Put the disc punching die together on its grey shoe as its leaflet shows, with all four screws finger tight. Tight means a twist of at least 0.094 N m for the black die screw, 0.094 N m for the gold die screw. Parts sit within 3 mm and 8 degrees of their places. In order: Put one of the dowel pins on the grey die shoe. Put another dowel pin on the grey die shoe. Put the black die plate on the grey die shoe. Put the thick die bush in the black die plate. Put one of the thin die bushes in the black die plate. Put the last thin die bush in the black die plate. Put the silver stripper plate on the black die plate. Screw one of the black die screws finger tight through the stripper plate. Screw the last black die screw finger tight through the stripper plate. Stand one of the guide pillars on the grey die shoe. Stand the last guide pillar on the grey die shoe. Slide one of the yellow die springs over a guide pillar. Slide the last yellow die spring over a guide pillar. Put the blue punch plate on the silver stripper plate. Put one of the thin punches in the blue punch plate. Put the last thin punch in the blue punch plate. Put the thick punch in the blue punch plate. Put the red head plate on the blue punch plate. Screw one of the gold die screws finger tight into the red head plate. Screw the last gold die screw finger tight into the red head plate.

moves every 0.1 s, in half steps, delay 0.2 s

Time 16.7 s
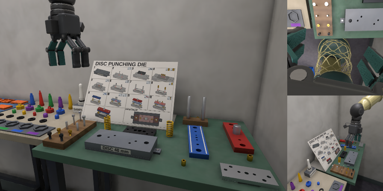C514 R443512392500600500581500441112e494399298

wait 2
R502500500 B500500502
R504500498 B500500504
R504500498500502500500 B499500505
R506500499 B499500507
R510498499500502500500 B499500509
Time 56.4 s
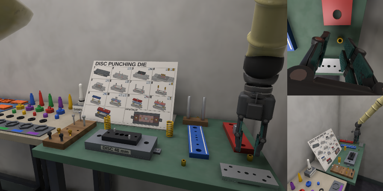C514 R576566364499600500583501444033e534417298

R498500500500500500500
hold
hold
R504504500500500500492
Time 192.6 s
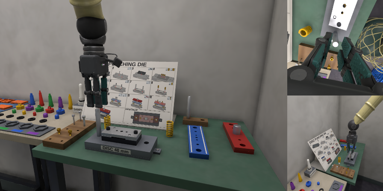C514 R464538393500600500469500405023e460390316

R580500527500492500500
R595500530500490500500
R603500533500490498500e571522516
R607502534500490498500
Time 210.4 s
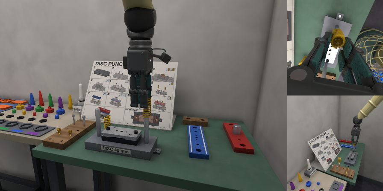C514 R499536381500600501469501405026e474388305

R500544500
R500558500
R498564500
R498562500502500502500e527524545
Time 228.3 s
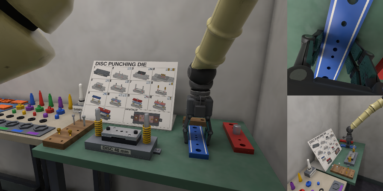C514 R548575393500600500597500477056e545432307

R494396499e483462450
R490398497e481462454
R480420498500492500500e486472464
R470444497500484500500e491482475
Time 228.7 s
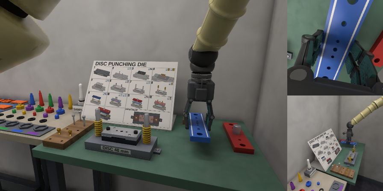C514 R547559393500600500597500477056e543426298

R462464496500474498500e496490481
R456472495500466500500e502498482
R449478492500462500500e502500486
R445484492500462500500e503502488
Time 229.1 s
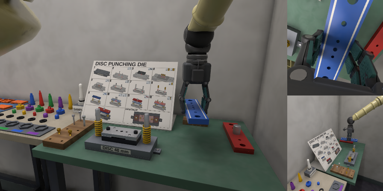C514 R542546393500600500599500489056e540422292

R442484494500464500500e503502492
R440486494500464500500e503502494
R441486492500462500500e502502496
R443486492500462500500e504504496
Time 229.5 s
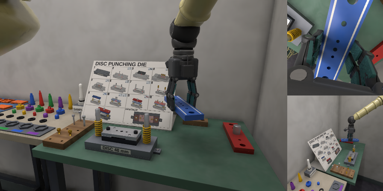C514 R530543391500600500599500517056e541422289

R443488492500462500500
R442488494500464502500
R440488494500464502500
R443486492500464500500e504506504
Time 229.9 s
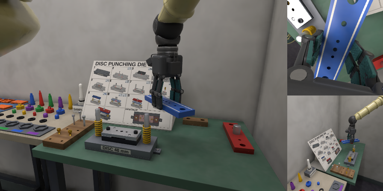C514 R516541390501600500588499548056e541422289

R441486492500462500500e503506506
R442486494500462500500e501504508
R443488492500462500500e501506508
R441486492500464500500
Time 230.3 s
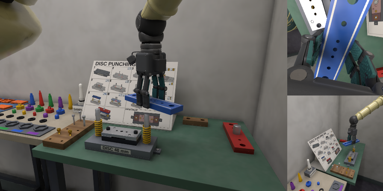C514 R505539389500600500574499568056e541422290

R441486492500464502500
R442488494500462502500
R450498495500464500500
R458504495500470500500e502508522
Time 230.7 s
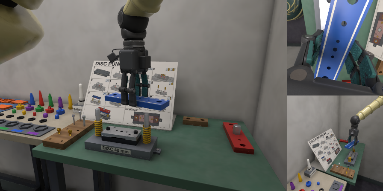C514 R491536387500600500548500588056e540422293

R470512497500482502500
R484520498500494502500
R494518497
R496510498
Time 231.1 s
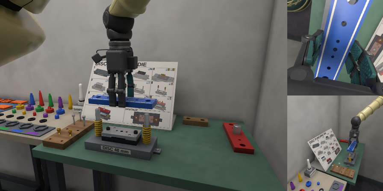C514 R484538386500600500532500595056e540423297

hold
hold
hold
R500498500
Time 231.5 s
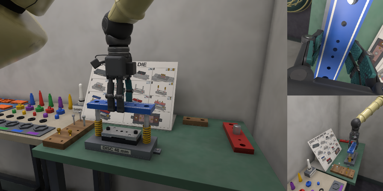C514 R483541386500600500531500595056e540423299

R500502502498498500500
R498506502
R498508502500500500500
R498506498
R498506498
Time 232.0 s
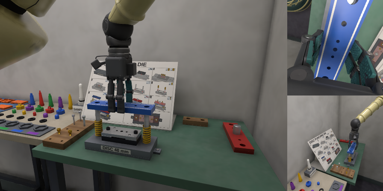C514 R483542386500600499530501595056e540424300

R498506500
R498508500
R500506500
R500506500
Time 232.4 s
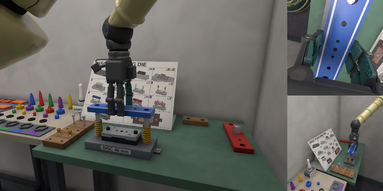C514 R483544386500600500531501595056e540424301

R498506500
R498506500
R498506500
R498506500
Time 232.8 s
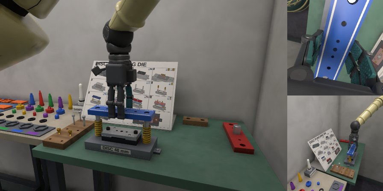C514 R483547386500600499531501595056e540424303

R500508500
R500508500e506510505
R498506500e506510505
R498506500e499504506
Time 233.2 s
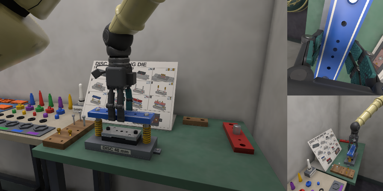C514 R483549386500600499531501595056e540425304

R498506500
R498506500
R500506500
R500506500
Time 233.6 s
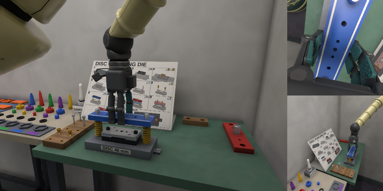C514 R483552386500600499531501595056e540426306

R498504500
hold
hold
hold
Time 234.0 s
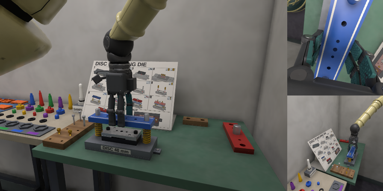C514 R483553386500600500531501595056e540426306

R500496500
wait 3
R498500500500500500512
hold
hold
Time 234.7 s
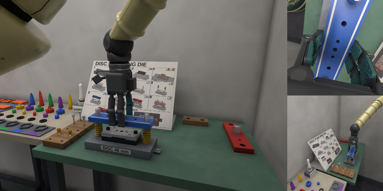C514 R483553386500600500531501595056e540426306

hold
hold
hold
R500490500
R500476500
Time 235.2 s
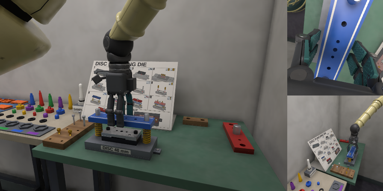C514 R483553386500600499531501595068e540426306

R498456500
R494442501
R483440508e494486481
R470448517500500500462
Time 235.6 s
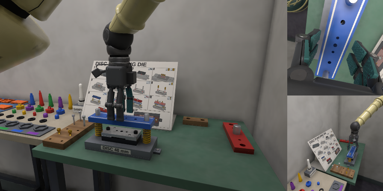C514 R483546387500600500531500595068e540425303

R450470531
R433490543
R418504553e443484582
R411510557
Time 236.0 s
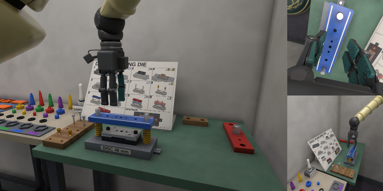C514 R475537391500600500531500595035e535421304

R409514557500500502500
R409512557
R409512557e433502581
R411514557e435508575
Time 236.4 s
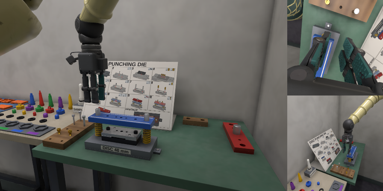C514 R456539404500600499531501595030e521417322

R416520553e436510573
R422526548
R442538536
R465550524
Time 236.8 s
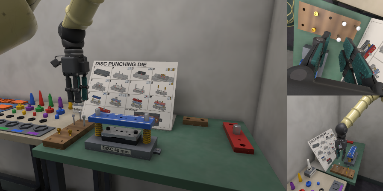C514 R438543416500600499531501595030e506418340

R485548512
R493536505
R498520500
R500512500
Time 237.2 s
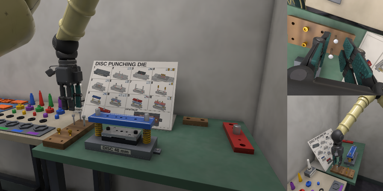C514 R431553420500600499531501595030e497421351

hold
R500502500
hold
hold
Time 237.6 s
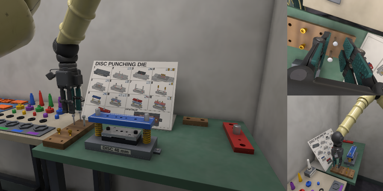C514 R431555421500600499531501595030e496422352

R502508500
R502516500
R500522500
R500522500
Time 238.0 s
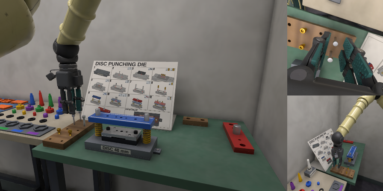C514 R431556420500600499531501595030e496423352

R500516500e505512509
R500508500e508510505
Re504504500
hold
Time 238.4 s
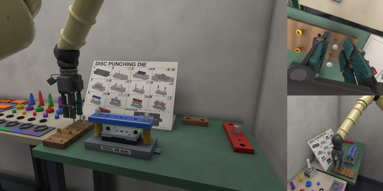C514 R431560421500600499531501595030e495425355

hold
hold
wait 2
R500500500500500500470
hold
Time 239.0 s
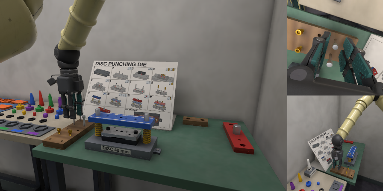C514 R431560420500600500531501595030e496425355

hold
hold
hold
hold
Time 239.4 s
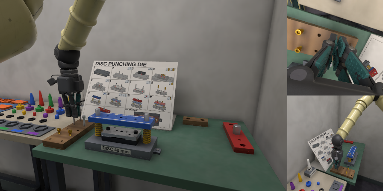C514 R432560421499600500531501595005e496425355

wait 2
R498486500
R498470500
R500448498
R500432498
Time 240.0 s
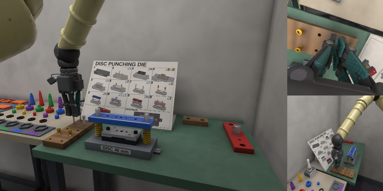C514 R431558421499600500531501595004e496425354

R506416497
R515410492
R535424478e544480442
R554446466
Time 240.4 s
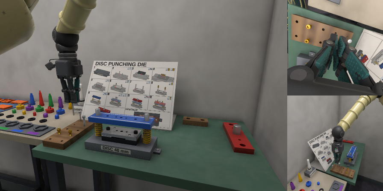C514 R433540420499600500531500595004e500418343

R577468454
R591480443
R595486440e579504420
R595486440e579510418
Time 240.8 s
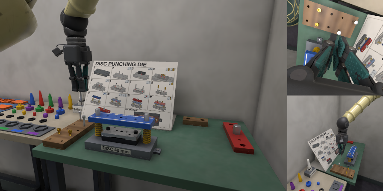C514 R446532412499600500531500595004e510416333

R595488442e574514413
R595488440e570518409
R593486440e568522409
R591488443e564526410
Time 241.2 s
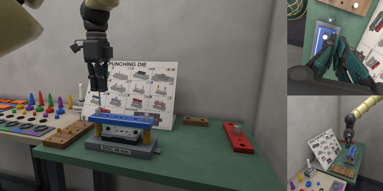C514 R468529397498600500531501595004e531419308

R575496454e550528429
R558506464e536524448
R537516478e521516474
R517524490e508510497
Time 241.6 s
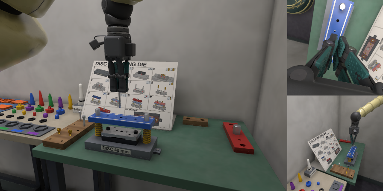C514 R483528387498600500531501595004e542424294

R504522496e501504506
R500514500e499502506
Re500500504
hold
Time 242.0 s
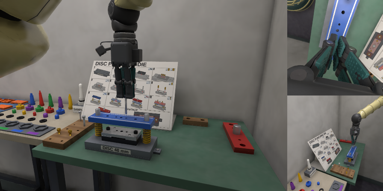C514 R487532385499600499531501595004e545426291

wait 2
R498502500
R498506502
R498508504
R498510502
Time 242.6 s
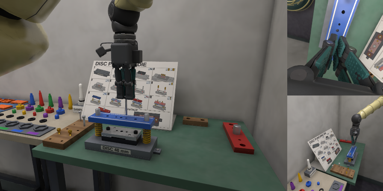C514 R487533385499600499531501595004e545426292

R498510500
R498510500
R498510500
R500510500
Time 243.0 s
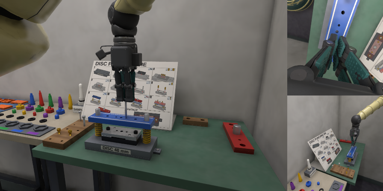C514 R487535385499600499531501595004e545427293

R500512500
R498510500
R498510500
R498510500e501506506
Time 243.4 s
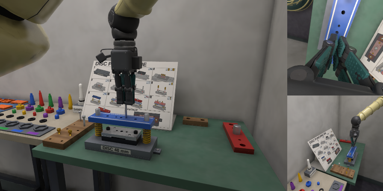C514 R487537385499600499531501595004e545427294

R498510500e503508506
R500510500e504506504
R500512498e499504506
R498512498e499502506
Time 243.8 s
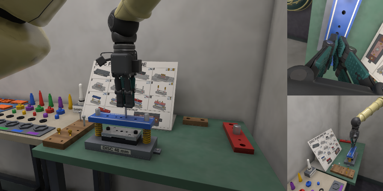C514 R487540385499600499531501595004e545428295

R498510500e499504506
R500510500e499504506
R500510500e501504506
R498508500e501502506
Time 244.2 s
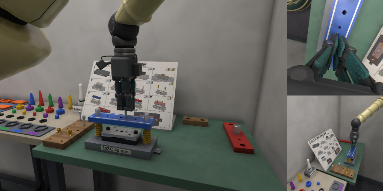C514 R487542385499600499531501595004e545428296

R498510500e499502506
R500510500e499502506
R500510500e499502506
R498510500e499502508
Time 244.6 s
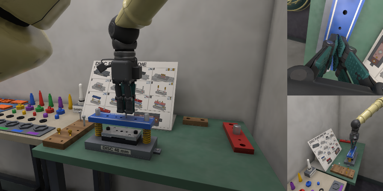C514 R487545385499600499531501595004e545429298

R498512498e499504508
R500510500e499504506
R500510500e499504506
R500508500e499504508
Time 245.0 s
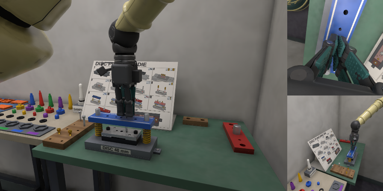C514 R487547385499600499531501595004e545429299

R498506500e499502506
Re500502502
hold
hold
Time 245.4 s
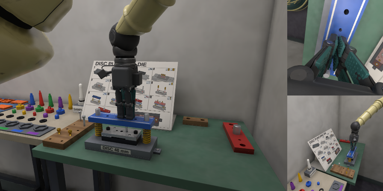C514 R487549385499600499531501595004e545430300

hold
R500502500500500500511
hold
hold
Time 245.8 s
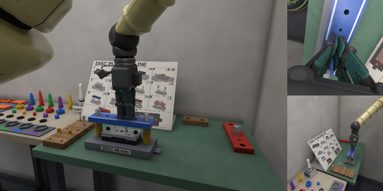C514 R487549385499600499531501595004e545430300

hold
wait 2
R500492500
R498476500
R496454502
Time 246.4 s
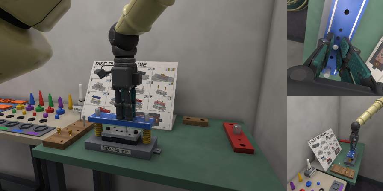C514 R487549385499600499531501595017e545429300

R491440505e494486481
R478448518e486484502
R465466530498500500513e473480529
R445492546e457478562
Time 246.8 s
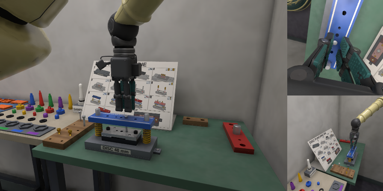C514 R486540386499600500531501595017e544427296

R429508557e447480585
R421520564e439484596
R420522568e437490596
R418524570502500502500e435496596
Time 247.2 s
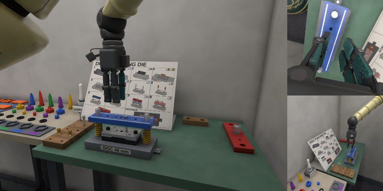C514 R475537395500600499531501595030e536423308

R418524568e434500591
R416524567e432506587
R416522567e433512583
R418522568
